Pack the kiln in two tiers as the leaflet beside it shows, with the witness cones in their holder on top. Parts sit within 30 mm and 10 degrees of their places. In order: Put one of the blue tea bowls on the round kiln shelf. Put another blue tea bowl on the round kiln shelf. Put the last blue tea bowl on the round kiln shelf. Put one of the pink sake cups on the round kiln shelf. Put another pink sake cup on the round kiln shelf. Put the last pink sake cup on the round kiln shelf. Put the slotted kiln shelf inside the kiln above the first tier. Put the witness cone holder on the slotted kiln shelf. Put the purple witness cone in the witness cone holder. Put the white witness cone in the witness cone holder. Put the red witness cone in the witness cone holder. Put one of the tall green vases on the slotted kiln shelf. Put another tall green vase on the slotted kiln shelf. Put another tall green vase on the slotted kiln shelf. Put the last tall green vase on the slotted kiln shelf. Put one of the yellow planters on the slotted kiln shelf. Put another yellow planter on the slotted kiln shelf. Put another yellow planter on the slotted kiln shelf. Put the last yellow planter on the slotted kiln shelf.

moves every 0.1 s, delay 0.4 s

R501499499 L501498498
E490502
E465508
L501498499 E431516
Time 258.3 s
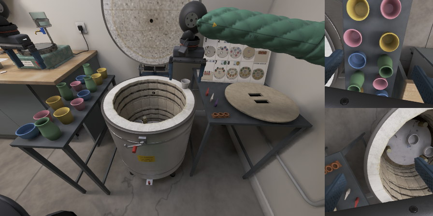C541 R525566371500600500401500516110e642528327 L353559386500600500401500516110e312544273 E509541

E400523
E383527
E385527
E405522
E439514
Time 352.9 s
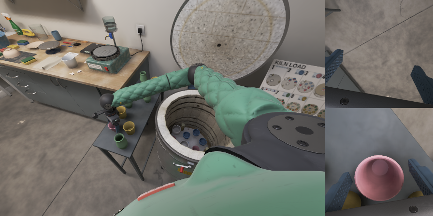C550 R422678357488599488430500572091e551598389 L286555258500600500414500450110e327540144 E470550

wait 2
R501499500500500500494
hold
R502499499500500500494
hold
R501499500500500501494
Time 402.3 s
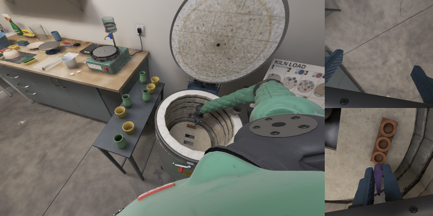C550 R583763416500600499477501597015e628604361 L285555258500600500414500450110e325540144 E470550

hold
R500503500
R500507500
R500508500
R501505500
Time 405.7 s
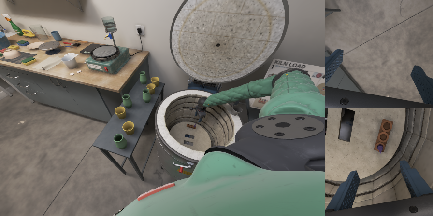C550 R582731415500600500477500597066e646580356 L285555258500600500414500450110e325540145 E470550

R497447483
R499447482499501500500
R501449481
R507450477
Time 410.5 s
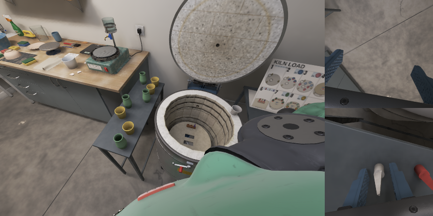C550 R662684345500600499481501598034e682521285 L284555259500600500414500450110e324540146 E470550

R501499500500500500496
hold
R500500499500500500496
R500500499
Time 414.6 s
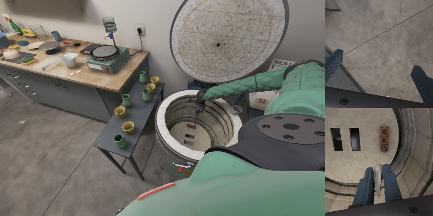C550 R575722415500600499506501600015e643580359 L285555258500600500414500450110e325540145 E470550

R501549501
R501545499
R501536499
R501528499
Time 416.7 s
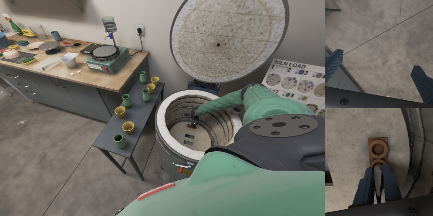C550 R576771419500600500509500600015e619611364 L285555258500600500414500450110e325540145 E470550

R500500500
hold
R500500499500500500540
R500500499500500500540
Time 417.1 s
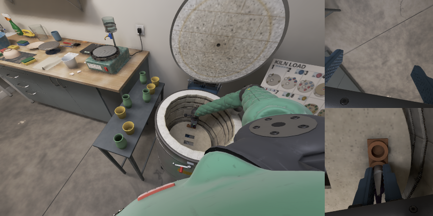C550 R576773419500600500509500600015e618612364 L285555258500600500414500450110e325540145 E470550

R500500499500500500540
R500500500500500500540
R501499500500500500528
hold
R501496499
R500484499
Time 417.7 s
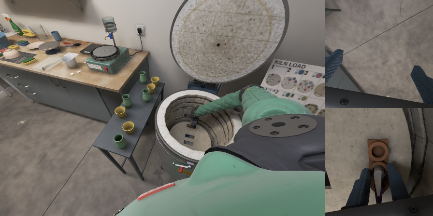C550 R576773419500600500509500600049e618612364 L285555258500600500414500450110e325540145 E470550

R500470500
R501457501
R501449499e523465502
R501446499500499501500
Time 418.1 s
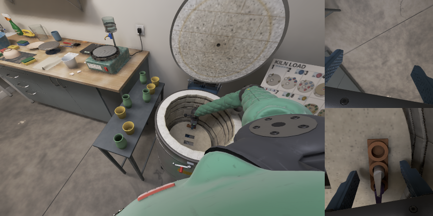C550 R576772419501600500509500600066e619610364 L285555258500600500414500450110e325540144 E470550

R501444498500498501500
R500444496499497500500
R500445494499497500500
R500446492499497500500
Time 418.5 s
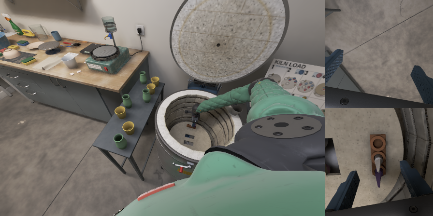C550 R576754419501600500509500600066e630596364 L285555258500600500414500450110e325540144 E470550

R501445490500496500500
R500446488500496500500
R501446485499496500500
R500447484499496500500
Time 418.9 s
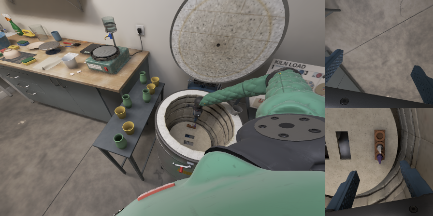C550 R575731417500600500505500600066e642582360 L285555258500600500414500450110e325540145 E470550

R501447483499496500500
R502448482500495501500
R504448481500495501500
R510451479499496500500
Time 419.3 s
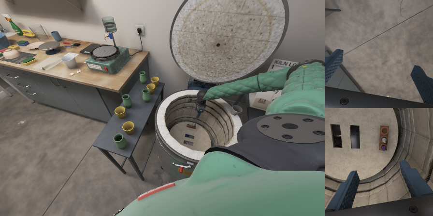C550 R575709412500600500499500600066e652570352 L285555258500600500414500450110e325540145 E470550

R515452478499496500500
R524457476499495500500
R531463475500495500500
R538470474500495500500e523477460
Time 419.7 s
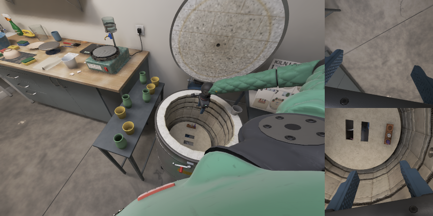C550 R576687404500600501493499600066e662559342 L285555258500600500414500450110e325540145 E470550

R543476474499495500500e521478458
R545483476499495500500e519480458
R548487475500496500500
R549493477500496500500
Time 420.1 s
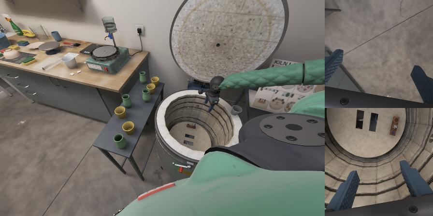C550 R587670395500600501486499599066e673546325 L285555258500600500414500450110e325540145 E470550

R550495478500495500500
R551499478499495500500
R551500478500496500500e506483469
R551502479500496500500e505485471
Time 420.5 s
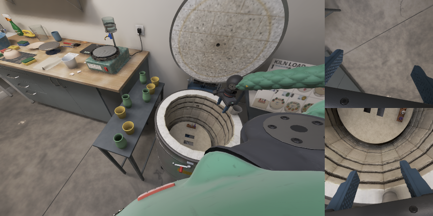C550 R606663385500600501479500598066e679536308 L284555258500600500414500450110e324540146 E470550

R551501479500496500500e504486472
R551502479500497500500e502486476
R551502479500497500500e502487475
R548502480500497500500e501490478
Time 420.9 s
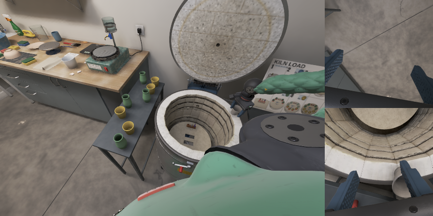C550 R627663376500600500473500596066e682528293 L284555259500600500414500450110e324540146 E470550

R544501482500497500500e501492480
R538501484
R530501488500499500500
R518500492
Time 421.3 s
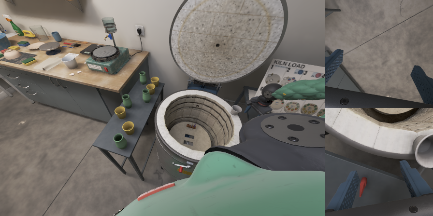C550 R648665368500600500468500595066e683523282 L284555259500600500414500450110e324540146 E470550

hold
hold
hold
R500513499500500499496
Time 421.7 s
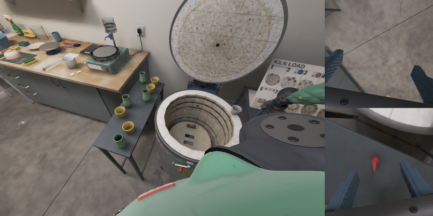C550 R662666362500600500465500594066e683520277 L284555259500600500414500450110e324539146 E470550

R501527499e501513518
R500534499500499500500e501517521
R501533499500499500496
R501528498
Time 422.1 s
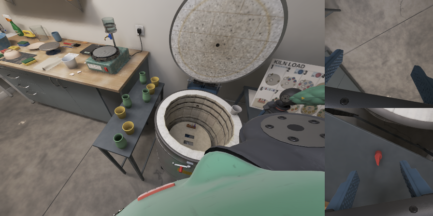C550 R663666362500600500465500594066e683520278 L284555259500600500414500450110e324539146 E470550

R501521498500500500496
R501510499
R500503499500500500496
hold
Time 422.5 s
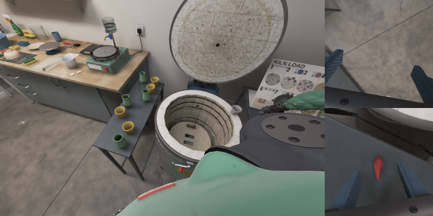C550 R663680362500600500464501593058e683527287 L284555259500600500414500450110e324539146 E470550

R500498499500500500496
hold
R500499499501500500496
hold
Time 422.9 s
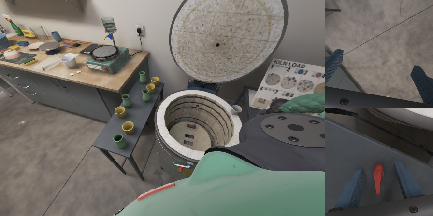C550 R663684362500600499464501593050e683528290 L284555259500600500414500450110e324540146 E470550

R500499499500500500496
hold
R500498499500500500496
hold
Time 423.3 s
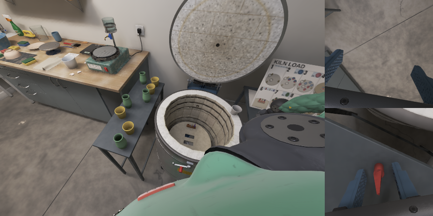C550 R663684362500600500465500594042e683528289 L284555259500600500414500450110e324539146 E470550

R500499499500500500496
hold
R500499500500500500496
hold
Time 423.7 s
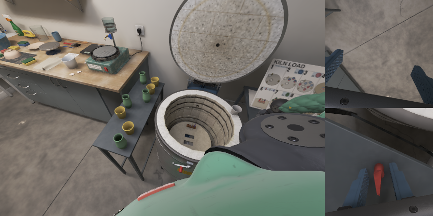C550 R663684362500600500465500594034e683528289 L284555259500600500414500450110e324539146 E470550

R501499499500500500496
hold
R500499499500500500496
hold
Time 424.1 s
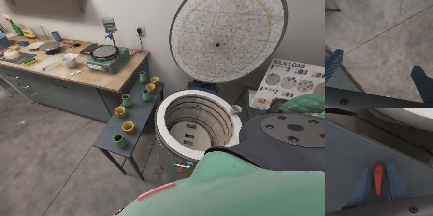C550 R663684362500600500465500594026e683528290 L284555259500600500414500450110e324540146 E470550

R500499499500500500496
hold
R500499499501500500496
hold
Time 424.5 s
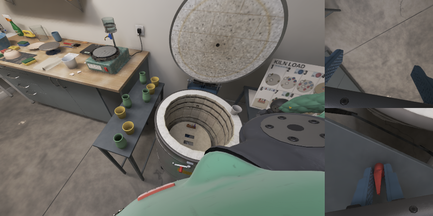C550 R663684362500600500465501593018e683528290 L284555259500600500414500450110e324540146 E470550

R500496500
R497485501e501497491
R492473503e501492486
R478468507e500492490
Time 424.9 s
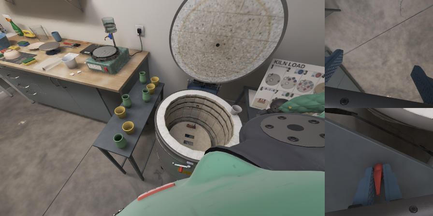C550 R663684362500600500465500594015e683528290 L284555259500600500414500450110e324540146 E470550

R465471512499501500500e500497499
R454479518500503500500
R450486520500504501500
R448494520500504501500
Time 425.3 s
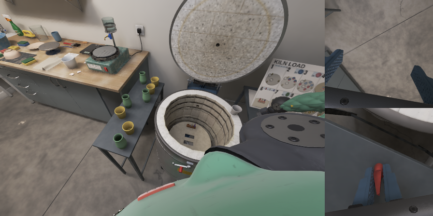C550 R661677363501600500465500594015e683525285 L284555259500600500414500450110e324539146 E470550

R450497520500503500500e497518527
R449499520500504500500
R449499520500504500500
R449499519500505501500
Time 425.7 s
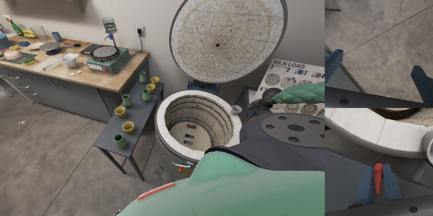C550 R641669370500600500468500595015e683527292 L284555259500600500414500450110e324539146 E470550

R449499520501505501500
R449500520501505500500
R449502521500505500500
R451506521500505500500
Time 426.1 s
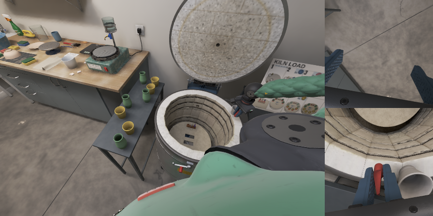C550 R620669379501600500474501597015e680535304 L284555259500600500414500450110e324540146 E470550

R452509523500505500500
R454515524501505500500
R458520525501505500500
R463528525500506501500
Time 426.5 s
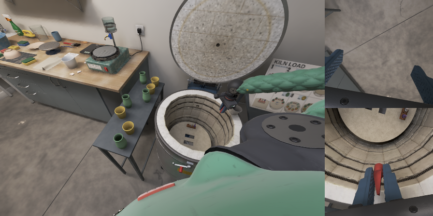C550 R598670387500600500481500598015e675544321 L284555258500600500414500450110e325540146 E470550

R468534525500505501500
R476541525501505500500e468527541
R484543524501505500500
R490545524501505500500
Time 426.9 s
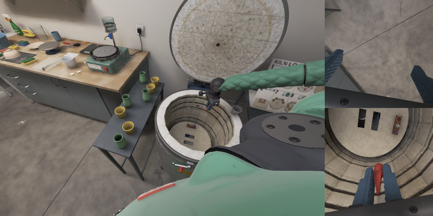C550 R580677397500600500489500599015e665555338 L285555258500600500414500450110e325540145 E470550

R495549521500505500500
R497551520501505500500
R498550518501504500500
R498553515501504500500
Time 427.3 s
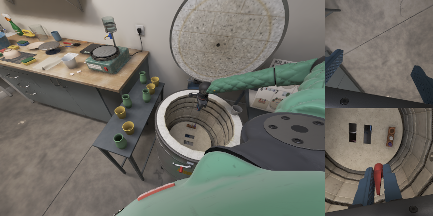C550 R570695408500600500497500600015e653566352 L285555258500600500414500450110e325540145 E470550

R499552513501504500500
R499552510501503500500e468532517
R499554507500503500500
R500553504
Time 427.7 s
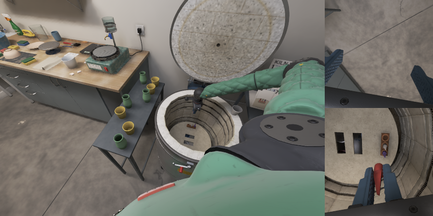C550 R568717416500600500503500600015e641578361 L285555258500600500414500450110e325540145 E470550

R501553501501501500500
R501549500
R501543500
R502534500
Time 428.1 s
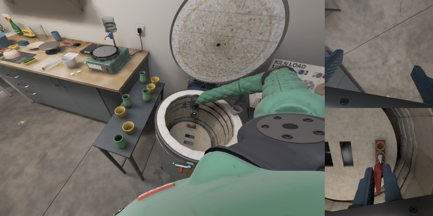C550 R568740420500600499508501600015e629592366 L285555258500600500414500450110e325540144 E470550

R501526499e479521503
R500515499
R500504500
hold
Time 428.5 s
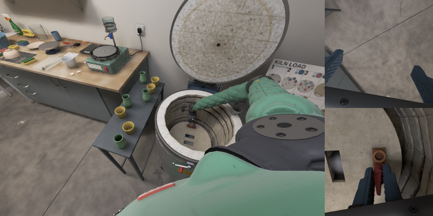C550 R568760421500600500509500600015e620605367 L285555258500600500414500450110e325540144 E470550

hold
R502504500
R503508501
R502509500
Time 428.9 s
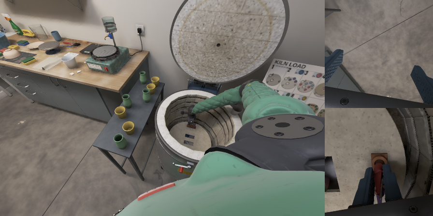C550 R568766421500600500509500600015e617607367 L285555258500600500414500450110e325540144 E470550

R501506500
R500505499
R500504499
R501504499
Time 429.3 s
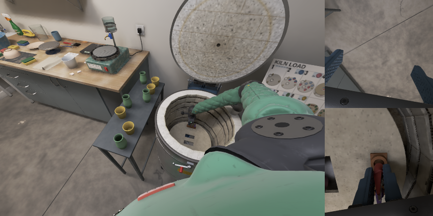C550 R568768421500600500509500600015e616609367 L285555258500600500414500450110e325540145 E470550

R501505500
R501505500
R500505499
hold
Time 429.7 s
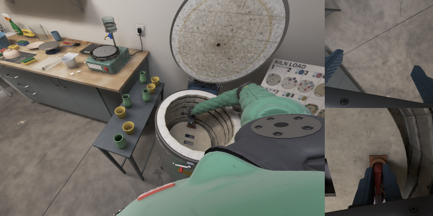C550 R568770421500600500508500600015e614611367 L285555258500600500414500450110e325540144 E470550

hold
hold
R501500500500500500540
R501500500500500500540
